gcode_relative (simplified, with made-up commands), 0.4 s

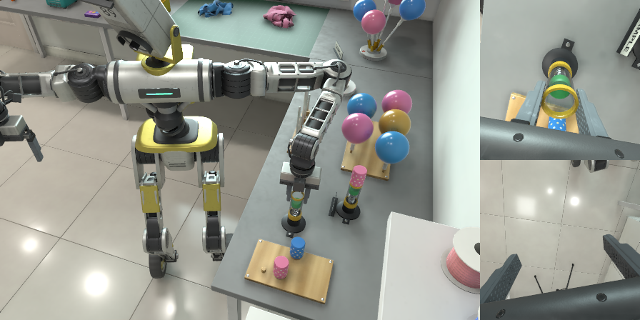R 283 -370 318, 0 0 -100, 0 100 0, 110. L 289 396 127, 0 0 -100, 25 97 0, 39. Base. Camera 1044 206 1030, -72 2 -70, 3 100 -1

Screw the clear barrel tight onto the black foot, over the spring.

T2 G91 G1 X0.0 Y0.0 Z0.0 A0.0 B0.0 C-0.1 S51.1
